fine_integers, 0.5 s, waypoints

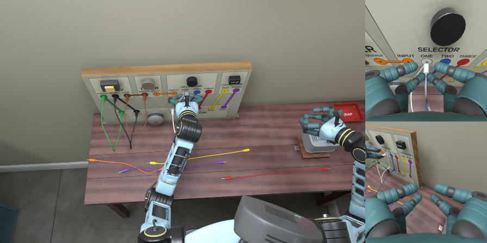R 472 -293 1139, 79 45 -42, 50 -87 0, 25, tips 19 -21 109, 19 21 110, -19 17 131, -19 -17 131. L 613 121 1068, 88 -1 -47, -1 -100 0, 25, tips 19 20 109, 19 -21 109, -19 -8 131, -19 8 131. Base. Camera 29 167 1996, 46 -3 -89, -6 -100 0
47151,-29348,113870,-23534,-6253,-15061,2492,1857,-2059,10922,1857,2053,10954,-1857,1714,13095,-1857,-1664,13097,61318,12104,106808,26849,-73,16188,2530,1856,2042,10945,1857,-2108,10939,-1857,-845,13068,-1857,831,13052,0,0,0

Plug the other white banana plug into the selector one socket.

47094,-29346,113892,-23541,-6259,-15060,2515,1857,-2103,10894,1857,2049,10969,-1857,1779,13057,-1857,-1658,13102,62731,12115,106768,26855,-77,16189,2523,1856,1988,10876,1857,-2126,10950,-1857,655,12268,-1857,-635,12351,8,-2,-1
